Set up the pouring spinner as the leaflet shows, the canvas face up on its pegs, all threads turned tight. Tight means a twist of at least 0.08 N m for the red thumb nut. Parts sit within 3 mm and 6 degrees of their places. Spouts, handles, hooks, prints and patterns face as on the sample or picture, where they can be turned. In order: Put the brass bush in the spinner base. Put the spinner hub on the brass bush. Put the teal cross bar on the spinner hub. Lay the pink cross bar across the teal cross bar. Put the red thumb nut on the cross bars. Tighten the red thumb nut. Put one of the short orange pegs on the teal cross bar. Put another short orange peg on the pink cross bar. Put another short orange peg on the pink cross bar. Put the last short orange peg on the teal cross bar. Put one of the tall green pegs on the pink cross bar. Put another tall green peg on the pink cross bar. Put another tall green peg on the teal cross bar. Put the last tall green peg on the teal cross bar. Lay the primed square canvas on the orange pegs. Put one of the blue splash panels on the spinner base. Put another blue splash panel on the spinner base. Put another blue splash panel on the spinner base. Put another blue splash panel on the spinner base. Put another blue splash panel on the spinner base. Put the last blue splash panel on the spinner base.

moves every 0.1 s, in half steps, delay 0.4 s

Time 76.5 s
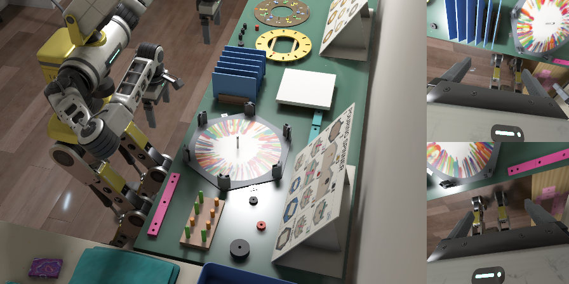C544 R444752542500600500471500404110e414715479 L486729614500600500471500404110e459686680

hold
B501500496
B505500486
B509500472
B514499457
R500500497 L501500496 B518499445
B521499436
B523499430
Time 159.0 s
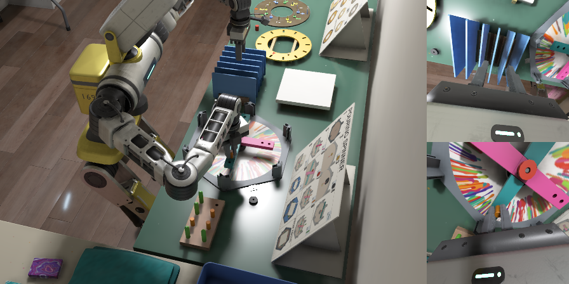C544 R497790532500600503588498548012e464743466 L510762628500600500472500404041e472719688

R501504498500500500500
R501510498500500500519
hold
R500504500
hold
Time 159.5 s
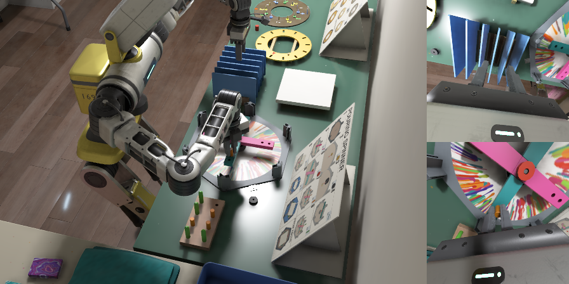C544 R497788532500600500588500548012e466740467 L510762628500600500472500404041e472719688

R500498500
R500488500
R500472500
R496458495
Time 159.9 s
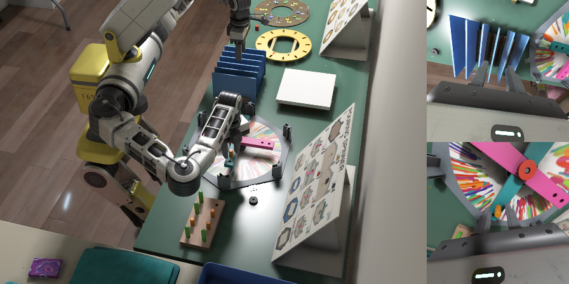C544 R497789532500600500588500548031e466741467 L510762628500600500471500404041e472719688

R495450484
R486460452
R477476422
R470492404
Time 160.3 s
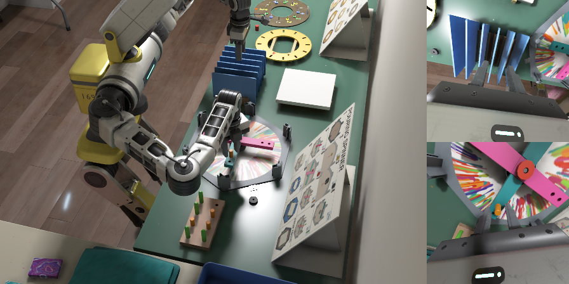C544 R497787532500600500588500548031e466740467 L510762628500600500472500404041e472719688

R468504397
R467512394
R469518396
R469522399
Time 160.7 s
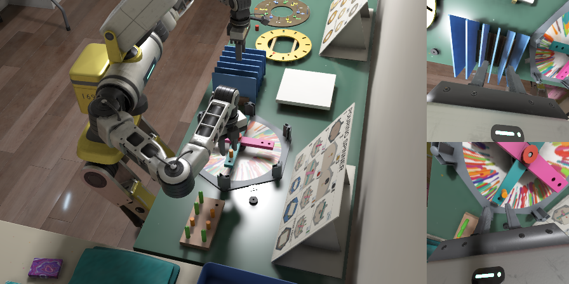C544 R495779523500600500588500548031e460736460 L510762628500600500472500404041e472719688

R470526401
R473528417
R480530434
R489526459
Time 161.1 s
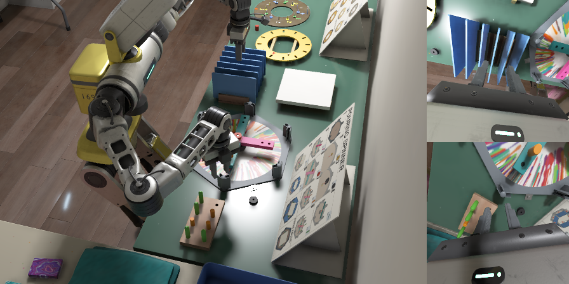C544 R488781500500600501588500548031e440736447 L510762628500600500472500404041e472719688

R494522478
R497514490
R500508497
R500504500
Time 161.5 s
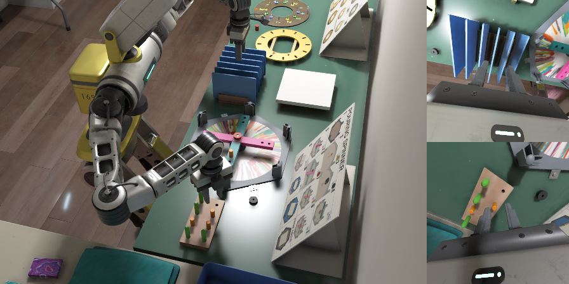C544 R482786483500600501588500548031e422735442 L510762628500600500472500404041e472719688

hold
hold
hold
R502508501
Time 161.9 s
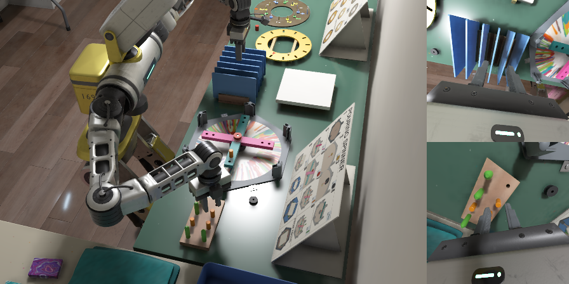C544 R482790479500600500588500548031e420736442 L510762628500600500472500404041e472719688

R502518501
R502530501500502500500
R499538502
R500534500
R500524500
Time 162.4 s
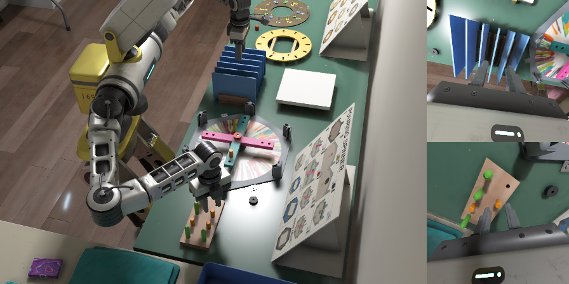C544 R482790480500600500588500548031e420736442 L510762628500600500472500404041e472719688

R502512501
hold
hold
R498500499500500500469
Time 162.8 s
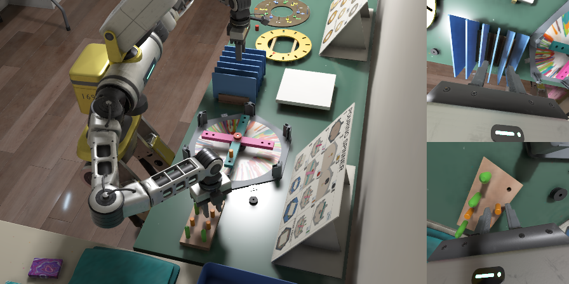C544 R482797480500600500588500547031e420738442 L510762628500600500471500404041e472719688

hold
R500500500
hold
R500498500
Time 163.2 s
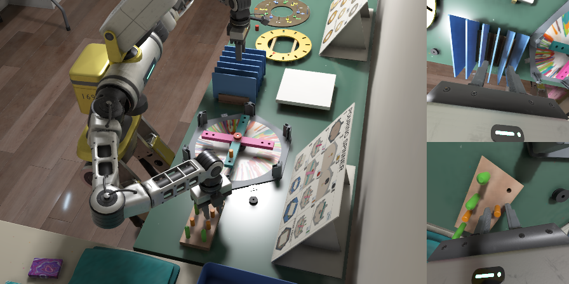C544 R482799480500600500588500547031e420738442 L510762628500600500472500404041e472719688

R500486500
R502472504
R511454516
R523440535e539488505
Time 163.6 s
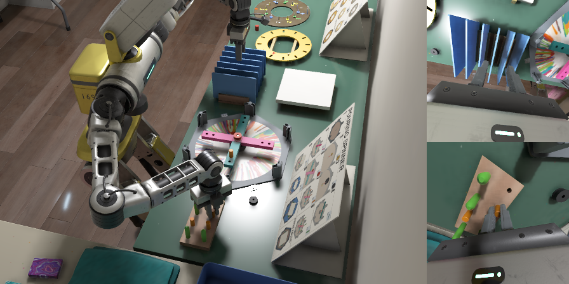C544 R482799480500600500588500547012e420738442 L510762628500600500472500404041e472719688

R536442558e572488515
R547452574e592494525
R554464584
R556472588
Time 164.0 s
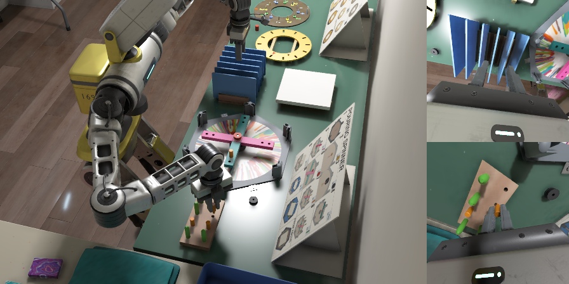C544 R483792482500600500588500547012e422737442 L510762628500600500472500404041e472719688

R556478588 L500502500
R558480589
R558486589
R558490589
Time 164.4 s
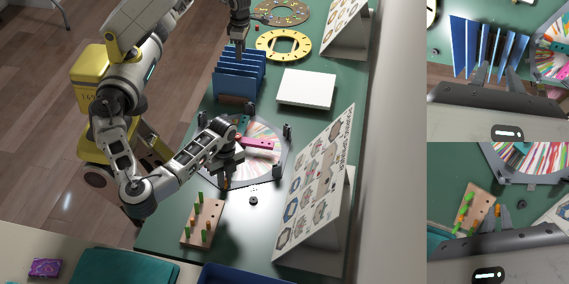C544 R493782498500600500588500547012e439736447 L510762628500600500472500404041e472719688

R556492591
R556494591
R558498589
R556504585
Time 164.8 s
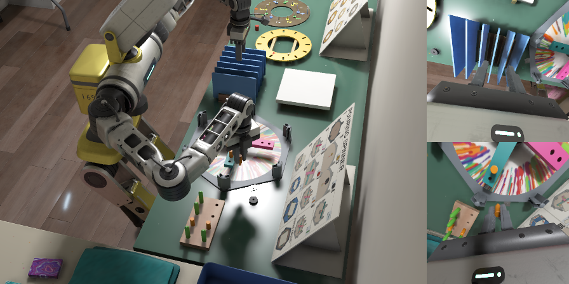C544 R505778517500600500588500547012e459736460 L510762628500600500472500404041e472719688

R545512572
R536520555
R520524530
R507524510
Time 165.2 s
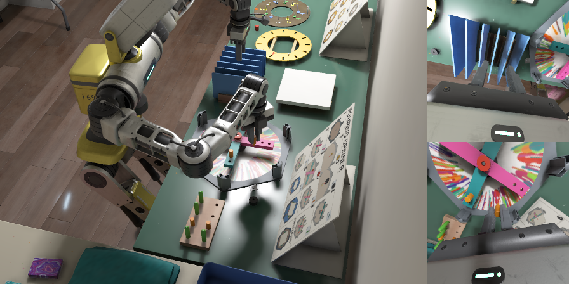C544 R517777536499600500588501547012e474735477 L510762628500600501472501404041e472719688

R501518498
R500510497
R500504500
hold
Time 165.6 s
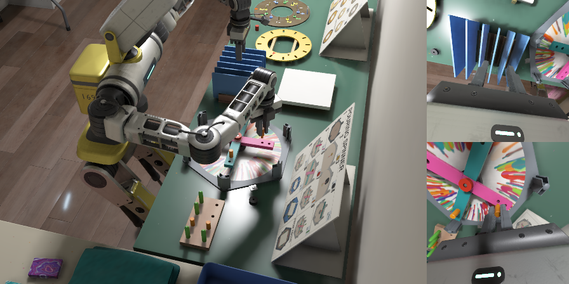C544 R524781546500600500588500547012e480735490 L510762628500600500471500404041e472719688

R500500500
hold
hold
R500506500499498504500
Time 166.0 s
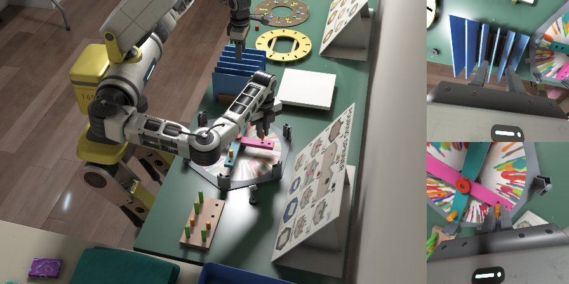C544 R524783546500600500588500547012e480737489 L510762628500600500471500404041e472719688

R503512500501498508500
R503520500502498507500
R503522500504498505500
R500524500
R500520500
R500514500
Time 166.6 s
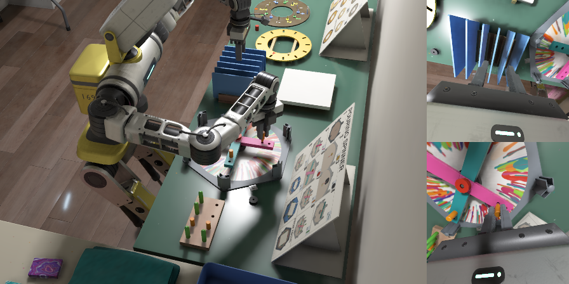C544 R524785546496600501588503548012e480737490 L510762628500600500472500404041e472719688

hold
hold
hold
R500516500500500503500
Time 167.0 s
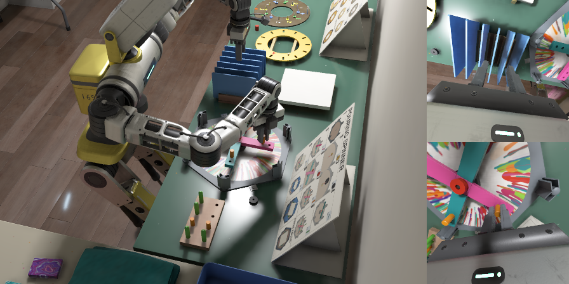C544 R524789546495600502587504549012e480739491 L510762628500600500472500404041e472719688

R500528500499500504500
R500536500499500504500
R501534498500500503500
R501536498500502503500
hold
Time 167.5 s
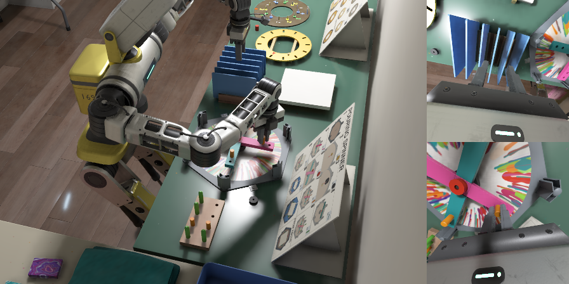C544 R524790546494600502587505549012e480740491 L510762628500600500472500404041e472719688

hold
R500524497498500499500
R500512497498500496500
R498500499496502492500
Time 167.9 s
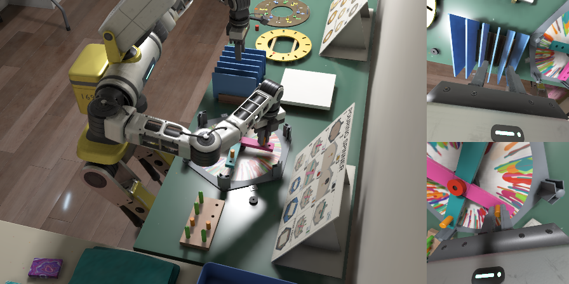C544 R524791546491600503587506549012e480741492 L510762628500600500471500404041e472719688

R498488499496502489500
R498482499496500489500
R498482499499500492500
R500488500
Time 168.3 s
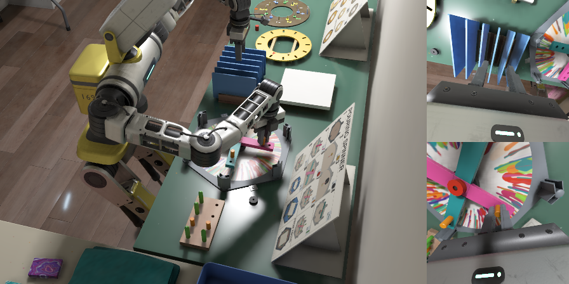C544 R524791546493600502587505549012e480741492 L510762628500600500472500404041e472719688

R500494500500500500500
hold
hold
R500504500
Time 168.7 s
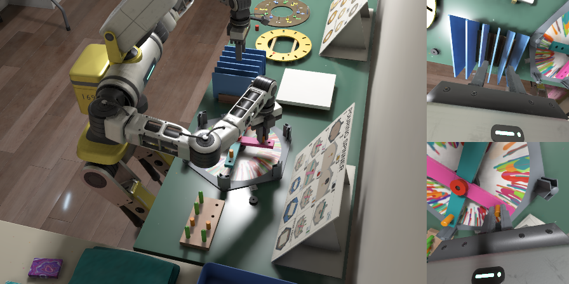C544 R524788546500600500588500548012e479739490 L510762628500600500472500404041e472719688

R498510499500502500519
R498510499
hold
R500502500
R500500500
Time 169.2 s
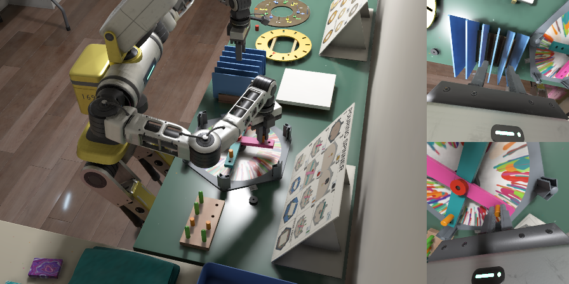C544 R524788546500600500587500549012e479739490 L510762628500600500472500404041e472719688

R500488500
R498472496
R491448483
R480430467
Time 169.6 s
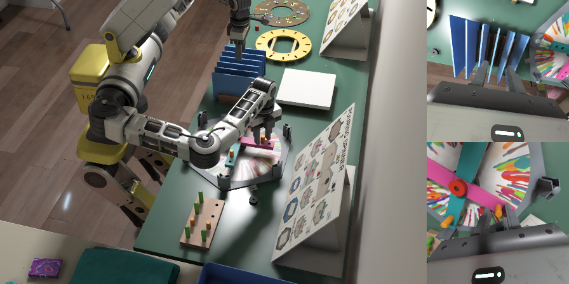C544 R524789546500600500588500548031e479740489 L510762628500600500471500404041e472719688

R467430444
R456444426e463462426
R450462414e452464418
R446476409e439480415
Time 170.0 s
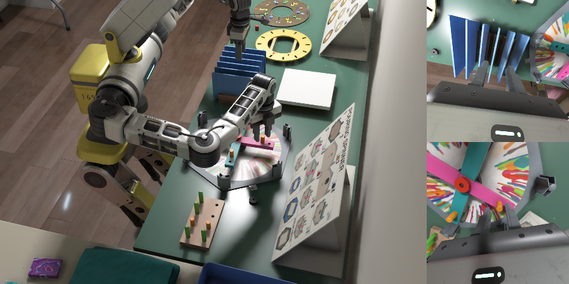C544 R523784545500600500588500548031e479737488 L510762628500600500472500404041e472719688

R443490406e432496418
R443498406e424504422
R443506406e421504429
R444512405
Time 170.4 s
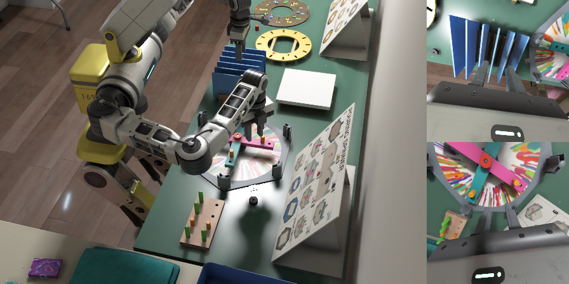C544 R515771530501600500588499548031e472729473 L510762628500600500472500404041e472719688

R444516405
R445520407
R445526410
R447532412
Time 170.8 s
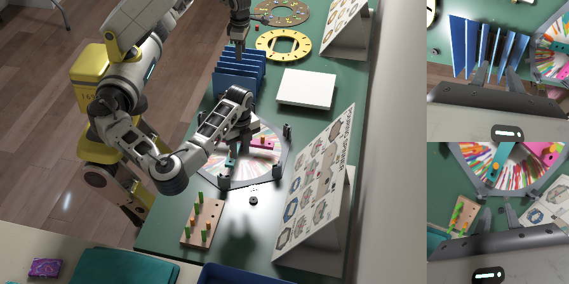C544 R503770510501600500588499548031e456729457 L510762628500600500472500404041e472719688

R448538413
R450544417
R459546431
R470544450
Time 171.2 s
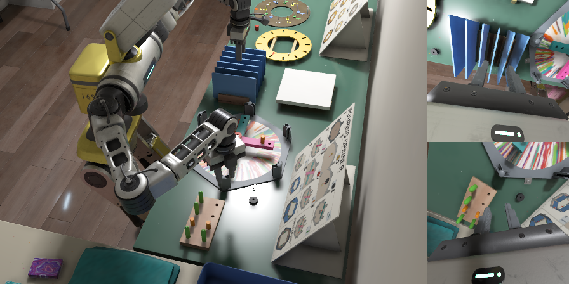C544 R491774490500600500588500548031e435731445 L510762628500600500472500404041e472719688

R483536472
R493526487
R498516496
R500508497
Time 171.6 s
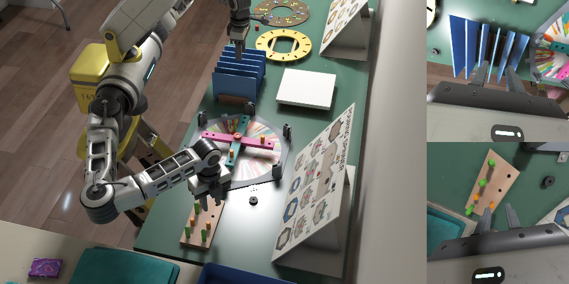C544 R481783473500600500588500548031e416732441 L510762628500600500472500404041e472719688

R500504500
hold
hold
hold
